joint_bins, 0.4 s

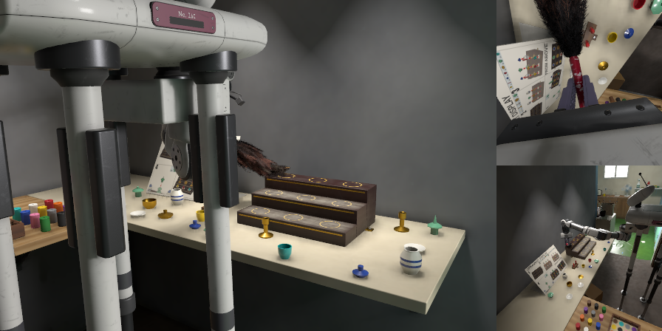R joints -67 110 86 67 84 107 61, 736 357 306, -10 18 -98, -87 -49 0, 14. Torso joints 639. Base. Camera -481 -642 485, 81 56 -20, 57 -82 -2

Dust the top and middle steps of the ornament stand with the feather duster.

84 134 113 172 116 131 123 0 128 128 128 128
